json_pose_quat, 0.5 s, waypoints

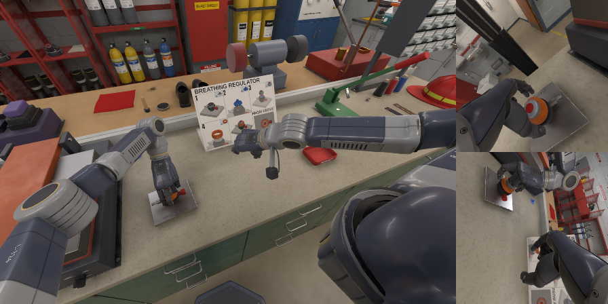R 473 -250 187, 34 -26 -91, 62 79 1, 33, tips 15 13 125, 15 80 125, 6 43 74, -10 40 66, -21 39 60. L 494 50 85, 0 0 -100, 100 -4 0, 75, tips 15 -2 124, 24 -92 126, 6 -92 125, -10 -40 66, -21 -39 60. Base. Head -22 47. Camera 108 -32 653, 63 -26 -73, -38 -93 0
{"right": {"position": [0.473, -0.250, 0.187], "rotation": [0.206, 0.320, 0.922, -0.069], "gripper": 0.033, "thumb": [0.015, 0.013, 0.125], "index": [0.015, 0.080, 0.125], "middle": [0.006, 0.043, 0.074], "ring": [-0.010, 0.040, 0.066], "little": [-0.021, 0.039, 0.060]}, "left": {"position": [0.494, 0.050, 0.085], "rotation": [0.000, -0.720, -0.694, 0.000], "gripper": 0.075, "thumb": [0.015, -0.002, 0.124], "index": [0.024, -0.092, 0.126], "middle": [0.006, -0.092, 0.125], "ring": [-0.010, -0.040, 0.066], "little": [-0.021, -0.039, 0.060]}, "base": [0.000, 0.000, 0.000], "head": [-0.385, 0.822]}

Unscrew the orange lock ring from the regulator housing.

{"right": {"thumb": [0.015, 0.013, 0.124], "index": [0.015, 0.080, 0.126], "middle": [0.006, 0.044, 0.075], "ring": [-0.010, 0.040, 0.067]}, "left": {"position": [0.494, 0.048, 0.081], "rotation": [0.001, -0.711, -0.703, -0.001], "gripper": 0.059, "thumb": [0.015, -0.010, 0.124], "index": [0.024, -0.084, 0.126], "middle": [0.006, -0.082, 0.125], "ring": [-0.010, -0.040, 0.067]}}
